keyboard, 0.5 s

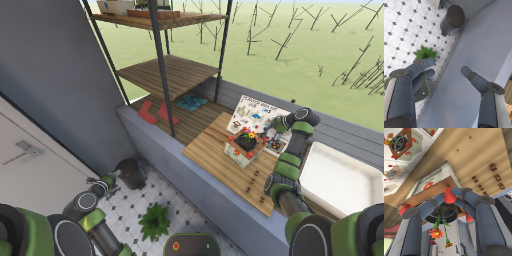R 453 605 496, -25 97 -7, 22 -1 -98, 14, tips 0 -14 145, 12 16 146, -12 18 146. L -390 673 257, -18 91 37, 30 -31 90, 50, tips 0 34 146, 12 -33 147, -12 -33 146. Base. Head 0 46. Camera 798, 0 72 70, 100 0 0

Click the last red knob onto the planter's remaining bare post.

R> f11 x14
